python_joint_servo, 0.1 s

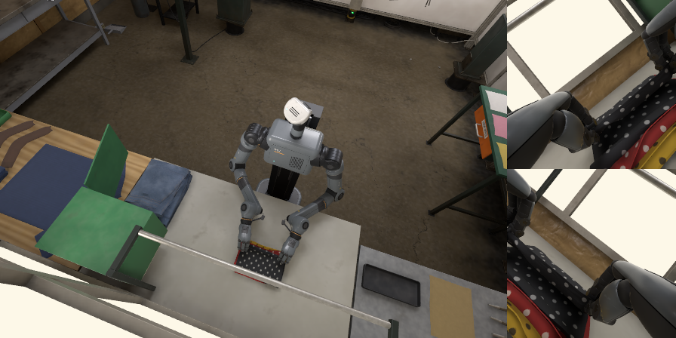R joints 8 19 -36 106 -24 -43 47, 608 -60 883, 53 12 -84, 82 17 54, 0, tips 14 39 123, 24 49 124, 6 51 126, -13 47 121. L joints 1 25 -30 114 -22 -43 47, 589 141 884, 53 -7 -84, -84 9 -54, 0, tips 16 -40 124, 24 -52 125, 6 -50 126, -13 -47 121. Torso joints 642. Base. Camera 927 35 2290, -50 -14 -86, -35 94 5
right.servo_j([0.147, 0.333, -0.632, 1.852, -0.413, -0.743, 0.827])
right.gripper.move(0.000)
right.move_thumb(0.014, 0.039, 0.123)
right.move_index(0.024, 0.049, 0.124)
right.move_middle(0.006, 0.051, 0.126)
right.move_ring(-0.013, 0.047, 0.121)
left.servo_j([0.011, 0.437, -0.520, 1.982, -0.377, -0.745, 0.826])
left.gripper.move(0.000)
left.move_thumb(0.016, -0.040, 0.124)
left.move_index(0.024, -0.052, 0.125)
left.move_middle(0.006, -0.050, 0.126)
left.move_ring(-0.013, -0.047, 0.121)
torso.move(0.642)
base.move(0.000, 0.000, 0.000)

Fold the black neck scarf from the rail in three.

right.servo_j([0.111, 0.331, -0.637, 1.858, -0.441, -0.728, 0.834])
right.move_thumb(0.023, 0.078, 0.101)
right.move_index(0.022, 0.025, 0.111)
right.move_middle(0.006, 0.035, 0.118)
left.servo_j([-0.022, 0.430, -0.526, 1.987, -0.400, -0.734, 0.832])
left.move_thumb(0.024, -0.081, 0.100)
left.move_index(0.022, -0.028, 0.112)
left.move_middle(0.006, -0.035, 0.117)
left.move_ring(-0.013, -0.048, 0.121)
